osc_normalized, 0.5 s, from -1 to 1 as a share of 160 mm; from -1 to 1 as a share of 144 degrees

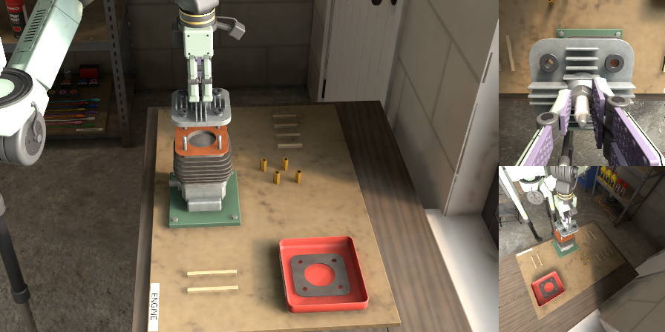R 592 60 287, 0 0 -100, 0 -100 0, 20. Base. Camera 593 -1036 1005, 7 76 -64, 100 -7 2

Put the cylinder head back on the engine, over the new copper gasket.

[-0.003, -0.120, -0.097, 0.000, 0.000, 0.000, 1.00, 0.000, 0.000, 0.000]
